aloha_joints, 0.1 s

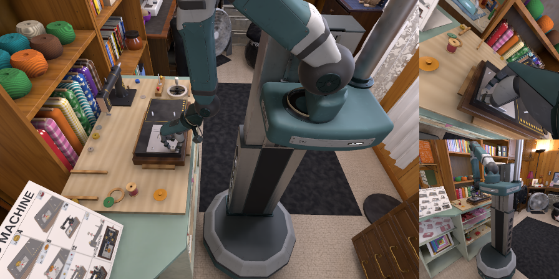R joints 99 47 139 -44 1, 22 -387 965, 0 -2 -100, -18 -98 2, 6, tips 16 33 125, 16 63 125, 7 45 69. Torso joints 837. Base. Camera 545 -262 1606, -66 1 -75, -2 100 2
[1.736, 0.819, 2.433, -0.776, 0.021, 0.06, 0.016, 0.033, 0.125, 0.016, 0.063, 0.125, 0.007, 0.045, 0.069, 0.837, 0.000, 0.000, 0.000]

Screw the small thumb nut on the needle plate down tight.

[1.736, 0.818, 2.434, -0.776, 0.022, 0.12, 0.017, 0.029, 0.125, 0.014, 0.068, 0.125, 0.007, 0.045, 0.068, 0.837, 0.000, 0.000, 0.000]
